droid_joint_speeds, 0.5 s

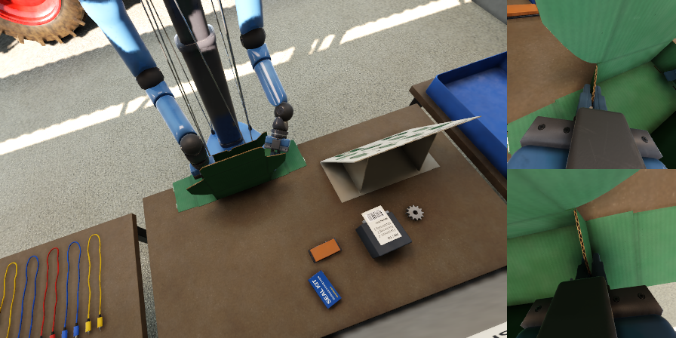R joints -14 -3 87 -3 -70 15, 451 -135 823, 25 0 -97, 0 -100 0, 8. L joints 3 -10 81 59 -38 -74, 489 123 847, 67 -48 -56, -56 -83 3, 7. Torso joints 810. Base. Camera 912 1 1717, -45 5 -89, 31 94 -11

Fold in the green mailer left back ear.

[0.00, 0.02, -0.08, 0.00, 0.06, 0.00, 0.94, 0.00, 0.00, 0.00, 0.00, 0.00, 0.00, 1.00, 0.000, 0.001, 0.000, 0.001]
